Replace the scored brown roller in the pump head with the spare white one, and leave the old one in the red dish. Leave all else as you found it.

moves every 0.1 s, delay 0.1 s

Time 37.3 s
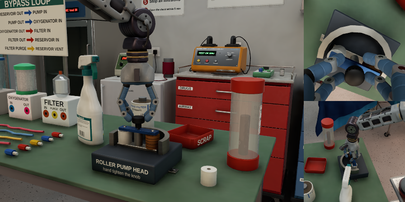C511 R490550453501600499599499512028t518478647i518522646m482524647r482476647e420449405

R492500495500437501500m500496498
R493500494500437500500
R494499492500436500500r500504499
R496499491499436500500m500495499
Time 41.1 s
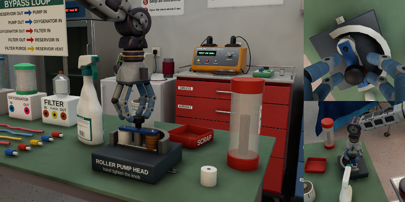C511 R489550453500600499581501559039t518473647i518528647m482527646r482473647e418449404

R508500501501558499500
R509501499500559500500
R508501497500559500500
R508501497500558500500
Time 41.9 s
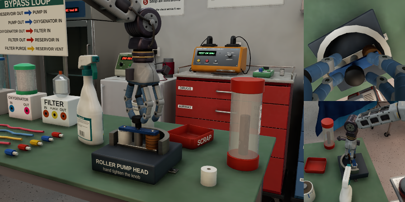C511 R495550451500600499553499415039t518473647i518528647m482527646r482473647e422450405

hold
hold
R500500501500498500500t500502500i500498500m500499500r500502500
R500500501500496500500t500505500i500495500m500496500r500505500
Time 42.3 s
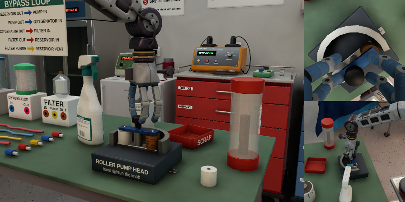C511 R495550451500600499542499409039t518473647i518528647m482527646r482473647e422450405

R500500501500494500500
R499500501500489500500t500503499i500496499m500496499r500505499
R497500503500472500500t500506498i500490497m500489497r500512496
R495500505500454500500t500511496i500484494m500483494r500518493
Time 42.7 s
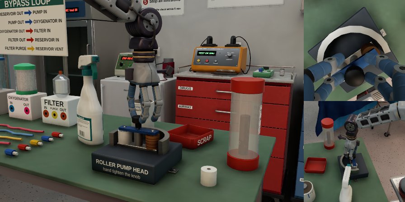C511 R495550451500600499550499413030t518478646i518523646m482524646r482476647e422450405

R494500505500444500500t500509497m500484495r500517494
R493499504500442500500t500495502i500507503m500499501r500500501
R492499503500442500500
R491500501500442500500t500492503
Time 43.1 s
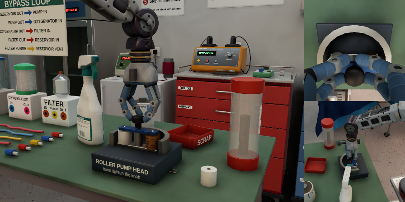C511 R492550453500600499595499467010t518485644i518511642m482523646r482477646e421449405

R491500499500441501500r500502500
R491500497499441501500r500503499
R493500495500442500500r500503499
R494500494500442500500m500497500r500504499
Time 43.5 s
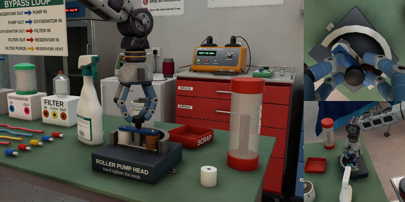C511 R489550453500600499588500548028t518478647i518522647m482524647r482476647e418449404

R495500492500442500500
R496500492499441500500m500496499
R498499491499441500500r500504499
R500500492499441501500
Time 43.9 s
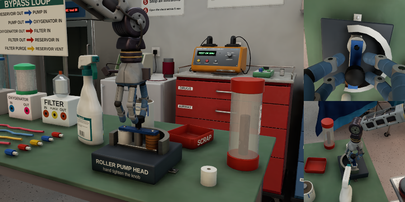C511 R487550450501600499525500597028t518478647i518522647m482524648r482477647e416448402

R502500492500442501500r500504499
R504500492500442500500m500495498
R505499492500442500500
R506499494499441500500
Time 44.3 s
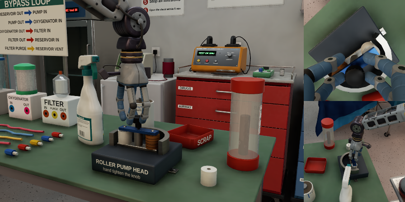C511 R487550447500600499446501584028t518478647i518522647m482524647r482477647e415448401

R508499496499441500500m500494498r500504499
R508498497500441500500r500505499
R509497499500442500500
R508497500500445500500
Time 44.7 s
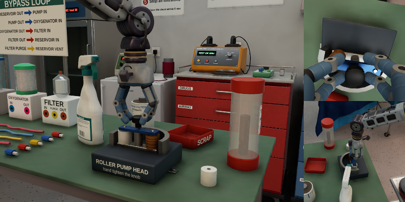C511 R490550445500600499401500517028t518478647i518522647m482524647r482477647e417448401

R506498501500464500500m500493498
hold
Rr500506498
R500499500500500500500
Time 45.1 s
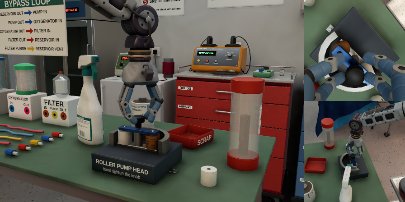C511 R493549445500600499406500465028t518478647i518522647m482524647r482477647e418448402

Rt500498500i500502500m500494498r500504498
R500499500500502500500t500495500i500506500m500498499r500500498
R500499500500504500500r500499498
R499500500500506500500m500499499r500499499
R498500500500510500500m500499499r500498500
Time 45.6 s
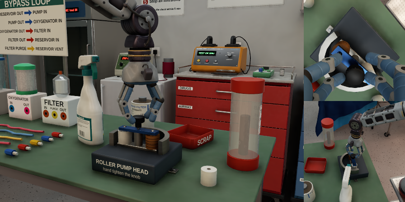C511 R493549445500600499405500469038t518473647i518527647m482525647r482476645e418448402

R496500499500527500500m500499499r500497501
R493501499500545500500m500500499r500497501
R491501501501555500500m500501500
R492501503501557499500m500501500
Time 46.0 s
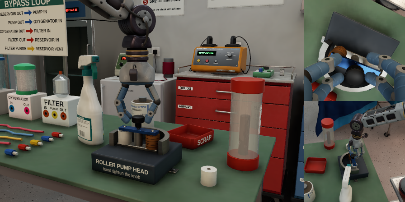C511 R490549444500600499401500513039t518473647i518528647m482525646r482473646e417448401

R493500504500557500500m500502501
R493501505500557500500
R494501507500557500500
R495500508500558500500m500501500
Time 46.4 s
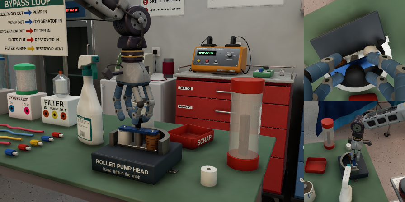C511 R487550446501600499441501581039t518473647i518528647m482527646r482473646e415448401

R498501508500558500500
R500501508501557500500
R502501509501557500500
R503500508500557500500
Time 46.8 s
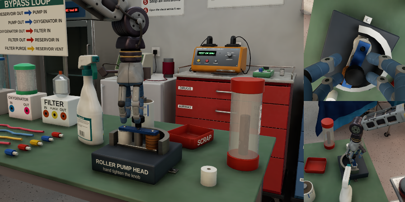C511 R487550450500600499518501598039t518473647i518528647m482528646r482473646e415448402

R504501507500557500500
R505501506500554500500
R504500504501535500500
R502500502500514500500
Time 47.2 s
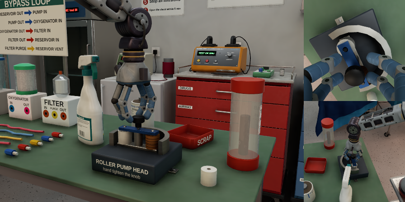C511 R488550453500600499581501559039t518473647i518528647m482528646r482473646e418449404

hold
hold
R499500499501498500500t500502500i500498500m500499500r500501500
R499500499500496500500t500505500i500495500m500495500r500504500
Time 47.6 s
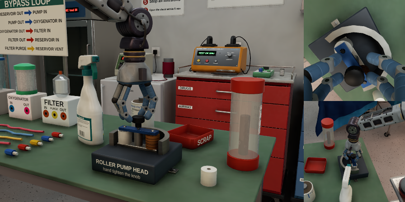C511 R489550453500600499584501554039t518473647i518528647m482528646r482473646e418449404

R499499499500494500500
R499500500500490500500t500502500i500498500m500498500r500502500
R497500497500473500500t500507498i500491498m500491498r500509498
R496500495500455500500t500511496i500484495m500484495r500516495
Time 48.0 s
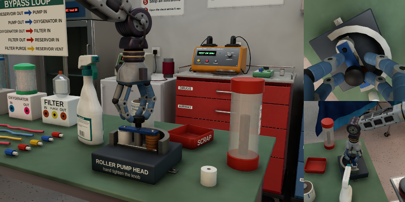C511 R488550453500600499576501564030t518477647i518523647m482524647r482475646e418449404

R496500492500445500500t500499500i500500501m500499500r500502500
R497500492500443500500i500506502
R499499491500442500500
R500500491500442500500m500498500
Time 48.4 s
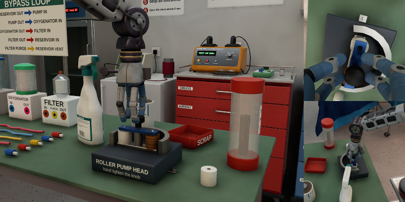C511 R487550449500600499511501599025t518479646i518520646m482524647r482476647e416448402

R502500492499443500500r500503500
R503500492499443500500m500497500
R505500493500443500500r500503500
R506499494500443500500m500496500r500503500
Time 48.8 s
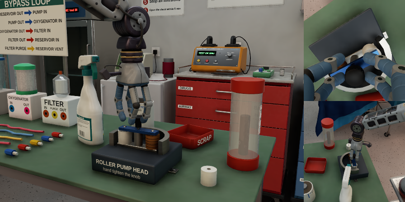C511 R488550446500600499435501576028t518478646i518522647m482524647r482476647e415448401

R508499496499443500500m500496499r500504499
R508498497499442500500m500496499r500504499
R509498499500442500500m500495498
R508497500500446500500r500504499
